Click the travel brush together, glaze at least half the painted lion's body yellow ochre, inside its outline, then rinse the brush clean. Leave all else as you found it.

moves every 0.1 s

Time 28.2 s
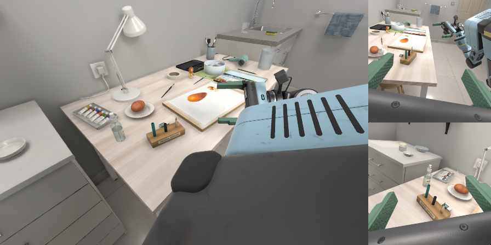C539 R522559349401506510507456590110e588614294 L416543258569508572571510430110e410581162 E436539

hold
hold
B500498500
B499495500
B498492500
B498490500
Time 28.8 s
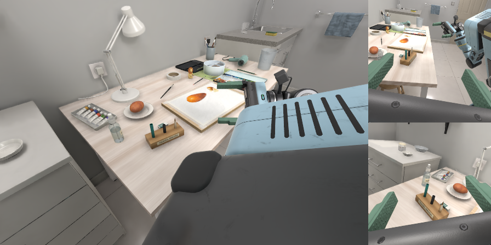C539 R522559349401506510507456590110e588614293 L416543258569508572571510430110e410581162 E436539

B498488500
B497486500
B496483500
B496481500
B496479500
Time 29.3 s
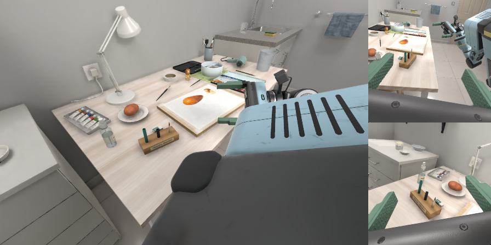C539 R521560349401506510507456590110e587614293 L416543258569508572571510430110e409581161 E436539

B496477501
B495475501
B494473500
B494472500
B494470500
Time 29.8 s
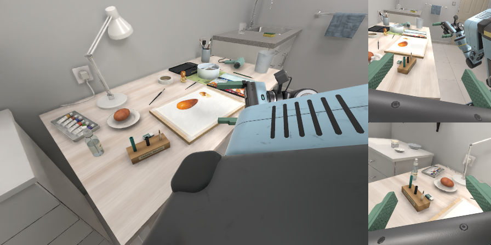C539 R521559349401506510507456590110e587614293 L416543258569508572571510430110e409581161 E436539

B494468500
B493467500
B493466501
B493464501
B493463500
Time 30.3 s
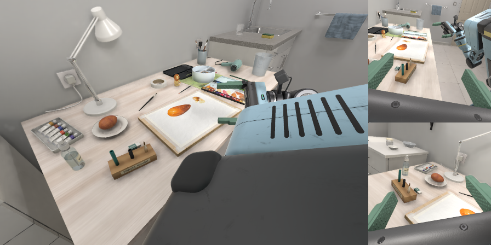C539 R522559349401506510507456590110e587614292 L416544258569508572571510430110e409581161 E436539

B492462500
B492461500
B492461500
B492460500
B492459501
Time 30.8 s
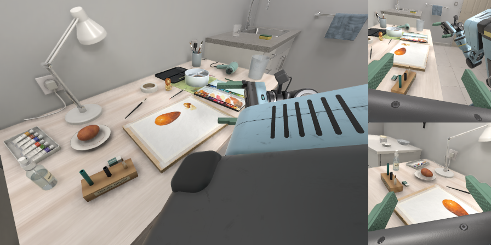C539 R522559349401506510507456590110e587614292 L416544258569508572571510430110e409581160 E436539

B492459501
B491459500
B491459500
B492460500
B492459501
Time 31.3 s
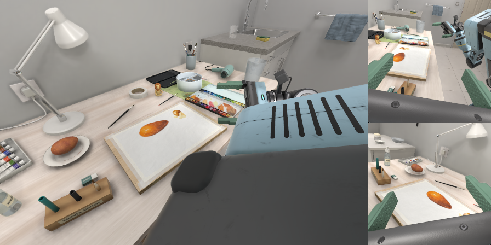C539 R521559349401506510507456590110e587614292 L416543258569508572571510430110e409581160 E436539

B492460501
B492461500
B492461500
B492462500
B493463501
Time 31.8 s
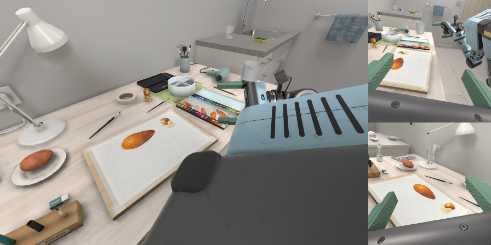C539 R521560349401506510507457590110e587614292 L416543258569508572571510430110e409581160 E436539

B493464500
B493465500
B493467500
B493468501
B494470500
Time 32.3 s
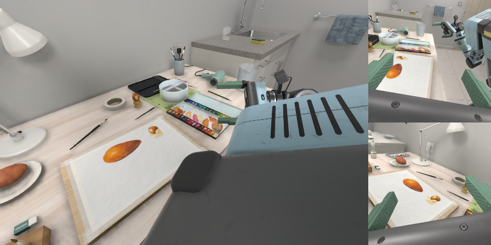C539 R522559349401506510507456590110e587614292 L416543258569508572571510430110e409581161 E436539

B495472500
B495474500
B495475501
B495477500
B495479500
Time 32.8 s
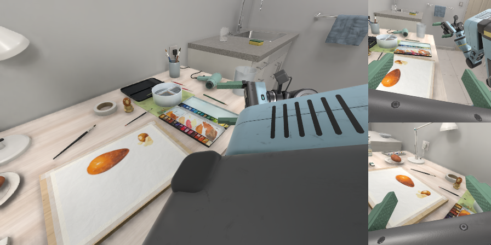C539 R521560349401506510507457590110e587614293 L416543258569508572571510430110e409581161 E436539

B496481500
B497484500
B497486500
B498488500
B498491500
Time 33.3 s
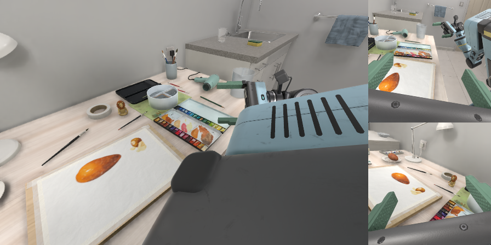C539 R521560349401506510507456590110e588614293 L416543258569508572571510430110e409581162 E436539

B499493500
B499495500
hold
hold
hold
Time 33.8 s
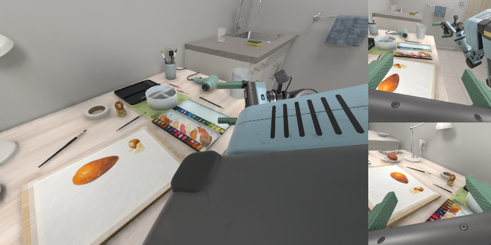C539 R521559349401506510507456590110e588614294 L416543258569508572571510430110e410581162 E436539

hold
hold
hold
E512502
E539507
E572512
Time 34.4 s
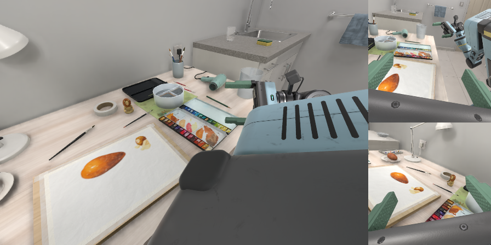C540 R531559347402506518514456589110e593614286 L418543265575508566565510425110e404580170 E441540

E599517
E608518
E595517
E565511
hold
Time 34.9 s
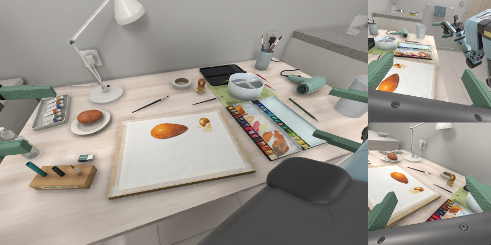C545 R580558319421506561553456573110e607613237 L442542299597508524523510403110e386579220 E468545

hold
hold
hold
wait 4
L500501502501499501500
L500501505501498502500
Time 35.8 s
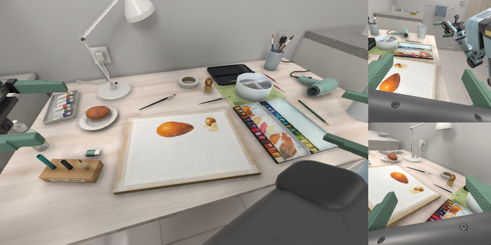C545 R582558317423506563555456571110e607613234 L444542301597509522521511403110e386579224 E470545

L500502507502497502500
L500503510503495503500
L499504512504494504500
L498504514505493505500
L497504517506491506500
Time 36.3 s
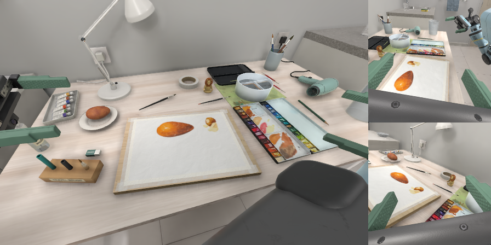C545 R582558317423506563555456571110e607613234 L443544307593514533530520407110e385578224 E470545

L496504520507490507500
L495504522508490508500
L494504523509489509500
L492502524511488510500
L490500525512487511500
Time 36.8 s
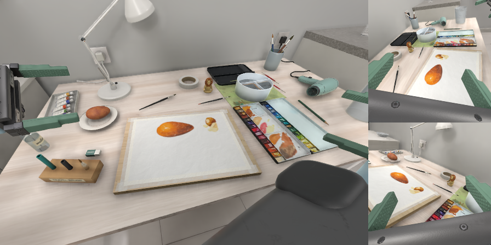C545 R582558317423506563555456571110e607613234 L440545319582521554543541419110e385576225 E470545

L489499526514487512500
L487496526515487513500e497492501
L485493526517486515500e496491500
L484489525519486516500e497492501
L484485523520487517500e498493502
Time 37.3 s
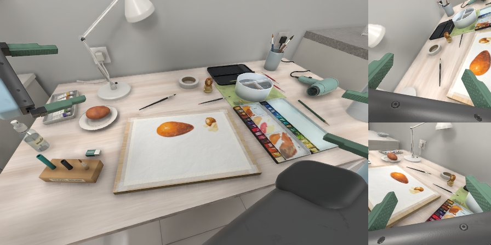C545 R582558317423506564555456571110e607613234 L432542333559519578544574449110e384572226 E470545

L484481521522488518500e498492502
L486477519523488519500e498492501
L488472515524489520500e498492501
L491469511526490521500e498492501
L493465507527490522500e498492501
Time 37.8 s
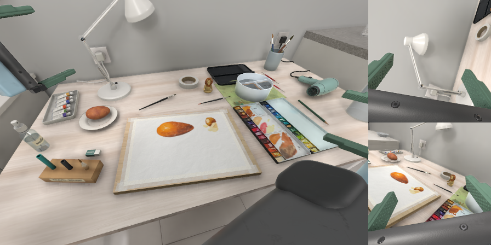C545 R582558317423506563555456571110e607613234 L426528341538498592517598495110e383568227 E470545

L498463503528491524500e499492502
L504461498529493526500e499491502
L511462493529494527500e499492502
L517463487530495528500e499491503
L523467483530497528500e498492501
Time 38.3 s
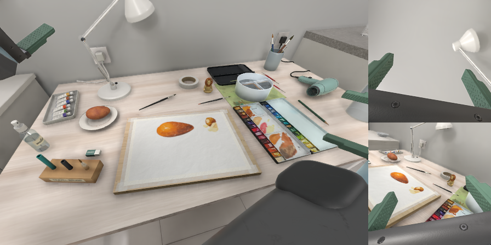C545 R582558317423506563555456571110e607613234 L431507338536466587467583546110e382563228 E470545

L528472480530499529500e498491501
L533477476530500531500
L538484473530501532500
L541493471529502532500e499491501
L542502471528503532500e500491502
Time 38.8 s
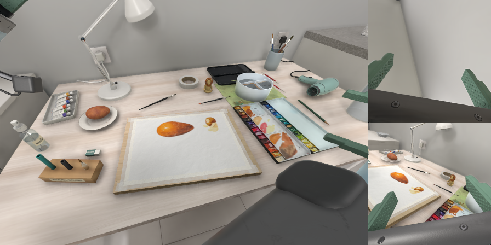C545 R582558317423506563555456571110e607613234 L450499324562453563437518576110e381557229 E470545

L543511471527504533500e499490501
L541519471526505534500e499489501
L537528472525506535500e499490500
L533535474524507535500e499490500
L527542477522507535500e499490500
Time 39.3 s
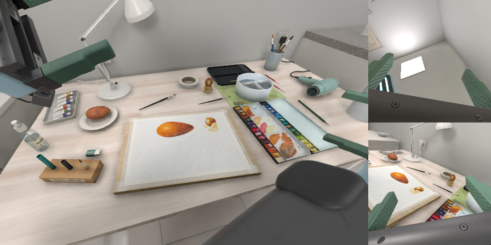C545 R582558317423506563555456571110e607613234 L471513310590480538458446572110e381553229 E470545

L521547480520507536500e499489500
L513550484519507535500e500489501
L506552488518507535500e500490501
L499553491516507534500e499490499
L492551494514507534500e499490499
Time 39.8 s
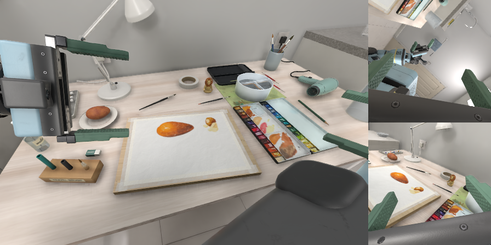C545 R582558317423506563555456571110e607613234 L475540303592530527513414550110e380548229 E470545

L485549496513507533500e500490500
L480546499511506532500e499491499
L475541502510505532500e499491499
L471537503509504531500e500492500
L468532504508504529500e500493500
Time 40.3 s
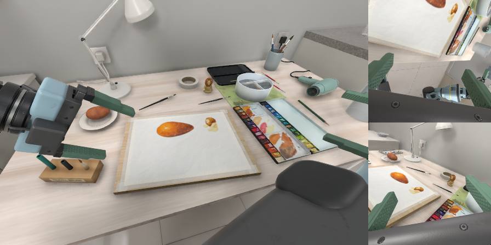C545 R582558317423506563555456571110e607613234 L462563303564571529564430531110e380543229 E470545

L467527504507503527500e499493498
L466521505506502526500e499492498
L466517505506502525500e500492499
L467514505505501523500e501495501
L468509505504501521500e501495501
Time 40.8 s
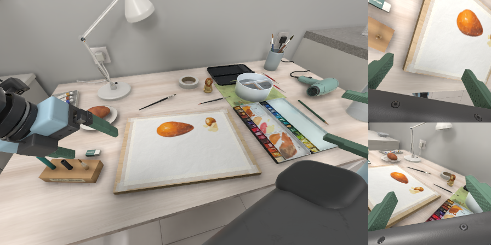C545 R582558317423506563555456571110e607613234 L444572305528589536590463522110e380540228 E470545

L470506505503500519500e501495501
L473504504503500517500e500494499
L475502503502500515500e500494499
L478500502502499513500e500496499
L481500502502499512500e500499500
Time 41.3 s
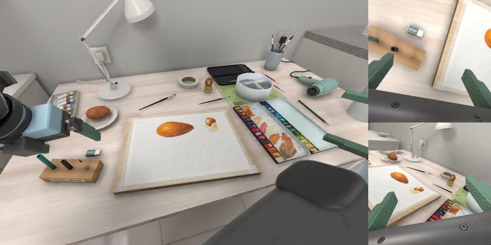C545 R582558317423506563555456571110e607613234 L431574307501592540597489521110e380538228 E470545

L484500502501500510500
L487500501501500507500
L491498501501499505500
L494499501501499504500
L497499501
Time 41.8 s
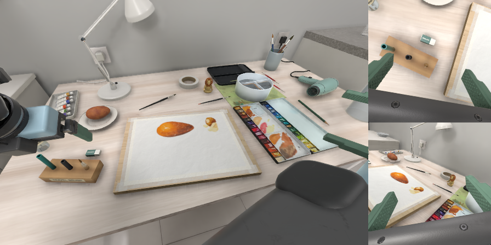C545 R582558317423506563555456571110e607613234 L425573308491591541598500522110e380536228 E470545

hold
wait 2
L501503500500500500460
L501505500500500500460
L501509500500500500460
L501511500500500500460
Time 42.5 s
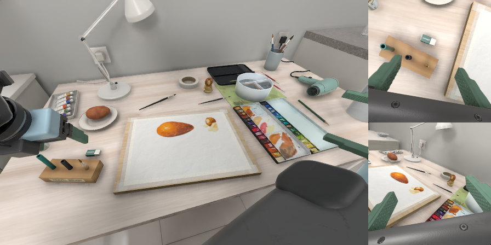C545 R582558317423506563555456571110e607613234 L426575308491591541598500522079e380537228 E470545

L501512500500500500460
L501511500500500500463
L501511500
L501512500
L501512500
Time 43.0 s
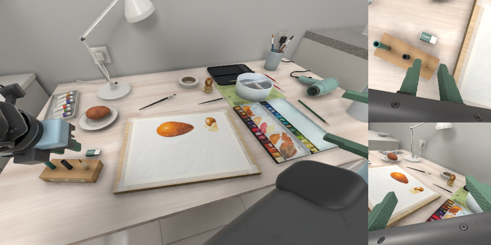C545 R582558317423506563555456571110e607613234 L426582308491591541598500522027e380541228 E470545

L501513501
L501519501
L500526500
L500530499
L500529500
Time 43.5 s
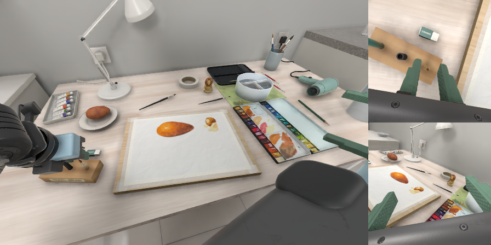C545 R582558317423506563555456571110e607613234 L426593308491591541597500522027e380547228 E470545

L500524500
L500518500
L500511500
L500507500
hold
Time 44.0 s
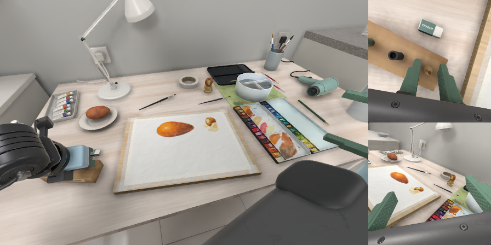C545 R582558317423506563555456571110e607613234 L426602308491591541597500522027e380552228 E470545

hold
hold
L499500500500501500472
hold
hold
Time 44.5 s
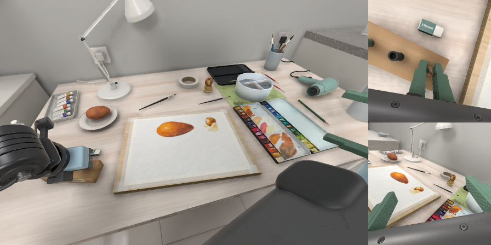C545 R582558317423506563555456571110e607613234 L426602308491591542598500521011e380552228 E470545

hold
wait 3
L500498500
L500495500
L500489500
L500484500e500488501
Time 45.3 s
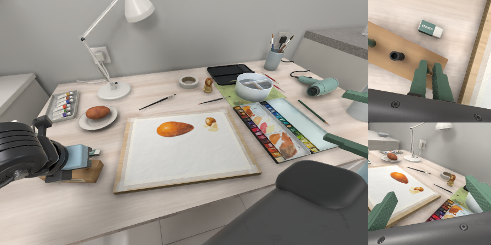C545 R582558317423506563555456571110e607613234 L426600308491591541598500521010e380551228 E470545

L499477500
L498473499
L493475496
L487481493
L480490490
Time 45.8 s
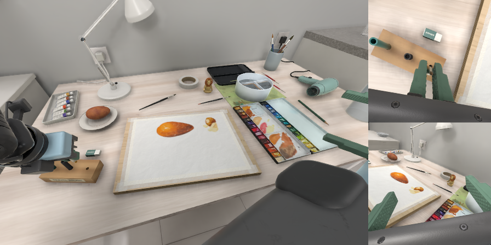C545 R582558317423506563555456571110e607613234 L423588306491591542598500521010e378544225 E470545

L477496489
L481499491
L488500494
L495500497
L498500499
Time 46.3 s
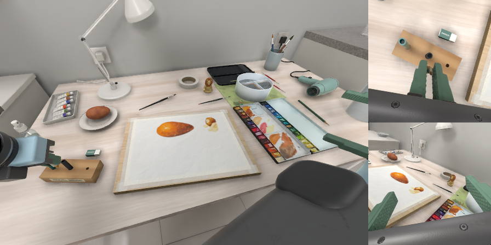C545 R582558317423506563555456571110e607613234 L415587302491590542598500521010e375545217 E470545

hold
hold
L499501505
L498503510
L497505514
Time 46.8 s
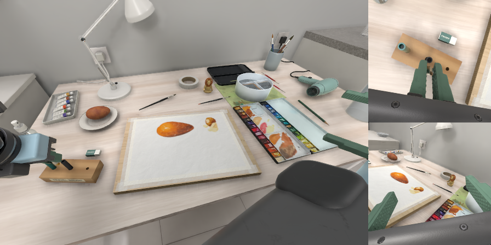C545 R582558317423506564555456571110e607613234 L414587305491591541598500521010e375545219 E470545

L497507514
L498507510
L499507504e501499502
L500506500
L500506499
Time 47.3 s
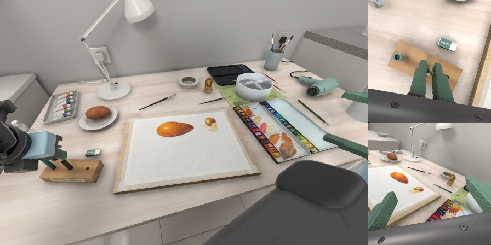C545 R582558317423506563555456571110e607613234 L414590308491590542598500521010e376546221 E470545

L500507500
L500507500
hold
hold
hold
L499508499
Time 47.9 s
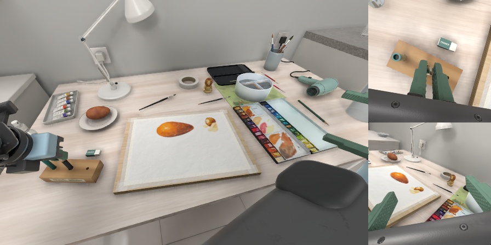C545 R582558317423506563555456571110e607613234 L414591309491590542598500521010e376546221 E470545

L499510499
L499512499
L499514499
L499516498
L499517498
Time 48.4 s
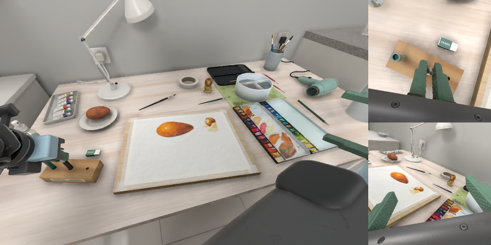C545 R582558317423506563555456571110e606613235 L413592309491590543598500521010e376547221 E470545

hold
hold
L500510499
L500507499
L500503499
L499500499
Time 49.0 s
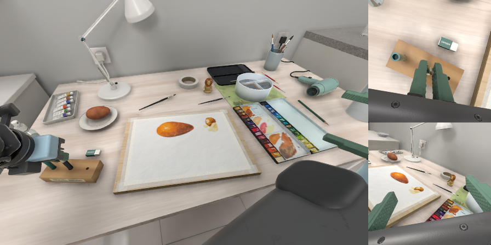C545 R582558317423506563555456571110e607613234 L414592308491590542598500521010e376547221 E470545

hold
L500500500
hold
L500500500
hold
L500498500
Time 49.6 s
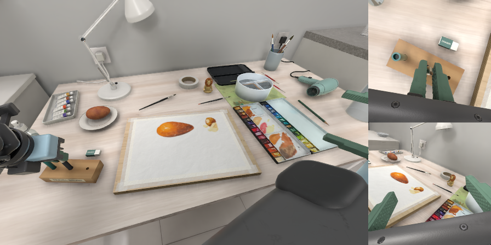C545 R582558317423506563555456571110e607613234 L414592308491591542598500521010e376547221 E470545

L500496500
L500492500
L500488500
L500484500
L500482500
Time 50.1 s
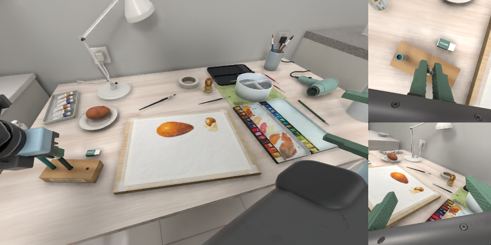C545 R582558317423506563555456571110e607613234 L414586308491590542598500521010e376545221 E470545

L500477500
L500472500
L500468500
L499468500e502481501
L493473497
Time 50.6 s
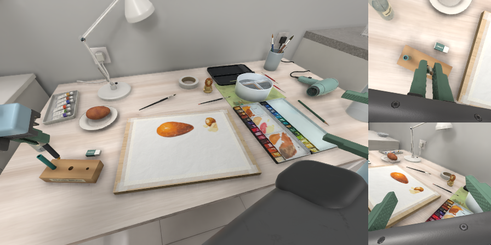C545 R582558317423506564555456571110e607613234 L413571308491590542598500521010e377538222 E470545

L486481493
L480490490
L477496489
L481499491
L487500494
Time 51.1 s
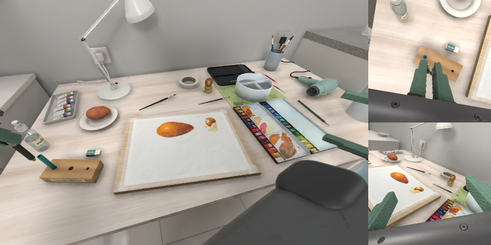C545 R582558317423506563555456571110e607613234 L403567303491590542598500521010e374536214 E470545

L494500497
hold
hold
E506500
E522500
E537500
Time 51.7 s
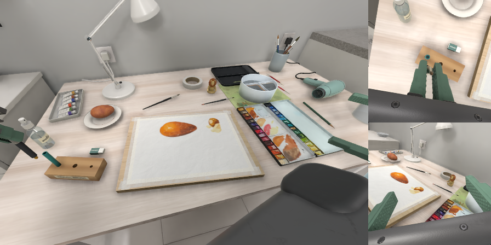C545 R586558313426506567558456568110e606613229 L406567307493590542599500517010e373536219 E473545

E537500
hold
hold
hold
hold
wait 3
